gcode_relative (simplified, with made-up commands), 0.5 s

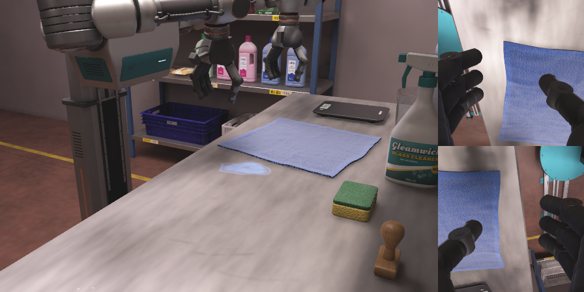R 472 -165 1040, -8 18 -98, -99 8 9, 59, tips 0 -40 145, 23 37 146, 0 37 146, -23 37 146. L 543 136 1043, 0 0 -100, 99 -17 0, 58, tips 0 39 145, 23 -37 146, 0 -37 146, -23 -37 146. Camera 968 -1075 1282, -45 82 -35, 88 48 0

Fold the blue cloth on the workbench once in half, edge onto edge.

T1 G91 G1 X18.7 Y-22.7 Z3.1 A-8.8 B-4.0 C-3.4 S59.3
T2 G91 G1 X0.0 Y0.0 Z0.0 A0.0 B0.0 C0.0 S58.7
